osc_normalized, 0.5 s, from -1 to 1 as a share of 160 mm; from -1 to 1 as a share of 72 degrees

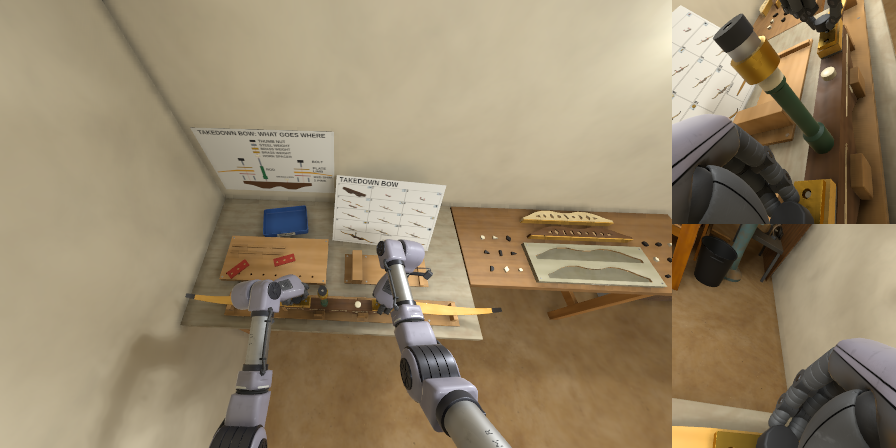R 440 -175 118, 0 0 -100, -86 51 0, 25, tips 15 26 124, 22 66 125, 5 66 125, -12 43 55, -28 40 51. L 454 136 119, 0 0 -100, -51 86 0, 26, tips 15 -25 125, 22 -67 126, 5 -67 125, -12 -42 56, -28 -40 51. Base. Head 0 58. Camera 229 0 968, 53 0 -85, 0 -100 0

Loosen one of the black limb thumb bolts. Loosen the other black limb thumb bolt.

[-0.003, 0.001, -0.020, -0.004, 0.000, -0.003, 0.33, 0.003, -0.058, 0.008, 0.001, 0.046, 0.007, 0.000, 0.041, 0.007, 0.000, 0.000, 0.000, 0.000, 0.000, 0.000, 0.000, -0.003, -0.017, 0.000, 0.000, 0.000, 0.29, -0.002, 0.045, 0.002, 0.001, -0.039, 0.000, 0.000, -0.038, 0.000, 0.000, 0.000, 0.000, 0.000, 0.000, 0.000, 0.000, 0.000, 0.000, 0.000, 0.000]
